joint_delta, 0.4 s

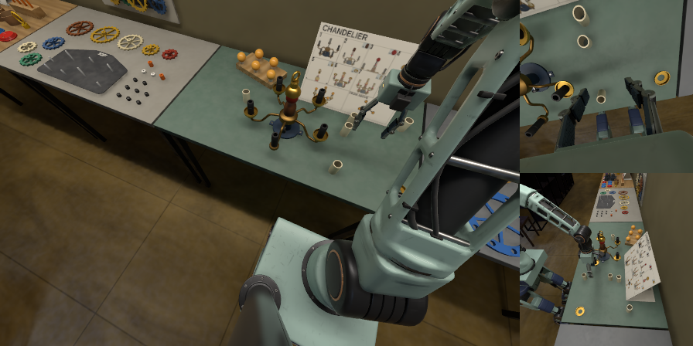R joints -17 25 -22 106 12 52 -13, 495 -2 185, 0 1 -100, 5 -100 -1, 82. Torso joints 368. Base. Camera -24 161 682, 40 18 -90, 42 -91 0

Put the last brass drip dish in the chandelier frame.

R576526449540550449458500 B500500500
